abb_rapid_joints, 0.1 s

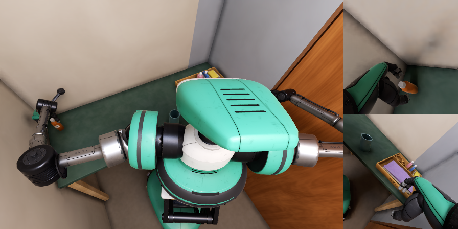R joints 45 111 -52 136 107 -36 -20, 347 -291 167, -1 0 -100, 74 67 0, 60, tips 15 9 125, 24 85 126, 6 84 126, -10 40 66, -22 39 59. L joints 87 116 -101 93 57 -52 67, 249 745 103, -1 0 -100, -28 -96 0, 55, tips 15 -12 125, 24 -82 125, 7 -82 126, -10 -40 66, -22 -39 60. Torso joints 285. Base. Camera -205 132 940, 53 -2 -85, 3 -100 4
T_ROB_R: MoveAbsJ [44.9,110.7,-52.4,135.7,106.6,-36.3,-20.1], vmax, fine, tool0;
T_ROB_R: g_MoveTo 60.0;
T_ROB_R: Set_thumb [15.1,9.4,124.5];
T_ROB_R: Set_index [23.8,84.5,125.7];
T_ROB_R: Set_middle [6.3,84.3,125.5];
T_ROB_R: Set_ring [-9.8,40.0,66.1];
T_ROB_R: Set_little [-21.5,39.0,59.5];
T_ROB_L: MoveAbsJ [86.8,116.1,-100.6,93.2,56.8,-52.3,67.3], vmax, fine, tool0;
T_ROB_L: g_MoveTo 54.6;
T_ROB_L: Set_thumb [14.8,-12.3,124.6];
T_ROB_L: Set_index [24.0,-81.7,125.4];
T_ROB_L: Set_middle [6.6,-82.1,125.7];
T_ROB_L: Set_ring [-9.6,-40.0,65.6];
T_ROB_L: Set_little [-21.5,-39.2,59.7];
Set_torso [285.0];
Set_base [0.0,0.0,0.0];

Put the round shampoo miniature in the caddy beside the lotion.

T_ROB_R: MoveAbsJ [44.9,110.7,-52.4,135.7,106.6,-36.3,-20.2], vmax, fine, tool0;
T_ROB_R: g_MoveTo 60.2;
T_ROB_R: Set_thumb [14.9,9.5,124.5];
T_ROB_R: Set_index [23.8,84.4,125.9];
T_ROB_R: Set_middle [6.3,84.4,125.6];
T_ROB_R: Set_ring [-9.9,39.9,65.7];
T_ROB_R: Set_little [-20.7,39.0,59.0];
T_ROB_L: MoveAbsJ [86.1,115.0,-103.6,92.2,55.4,-49.4,70.1], vmax, fine, tool0;
T_ROB_L: g_MoveTo 42.7;
T_ROB_L: Set_thumb [14.8,-19.3,124.6];
T_ROB_L: Set_index [24.0,-76.5,125.4];
T_ROB_L: Set_middle [6.6,-76.1,125.7];
T_ROB_L: Set_ring [-9.7,-40.0,65.7];
T_ROB_L: Set_little [-21.3,-39.2,59.8];
